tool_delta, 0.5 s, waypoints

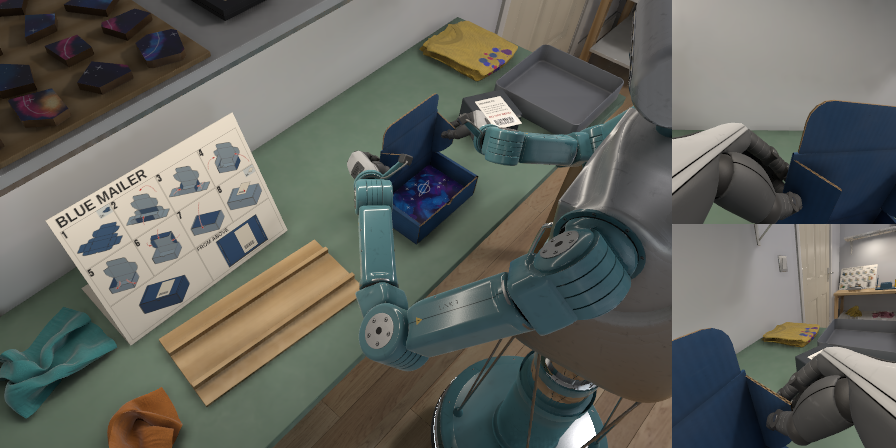R 266 930 1040, -63 67 40, 53 -1 85, 0, tips 15 41 124, 21 54 126, 3 52 124. L 107 929 927, 53 62 58, 74 0 -67, 5, tips 13 -36 124, 21 -56 126, 4 -57 125. Base. Camera 1856, 1 77 63, 100 -1 0

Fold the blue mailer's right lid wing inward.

R500495502502499499504t500496500i499504500m501505500 L502501503499500500499t502500500i500503499m500502499 B500500500
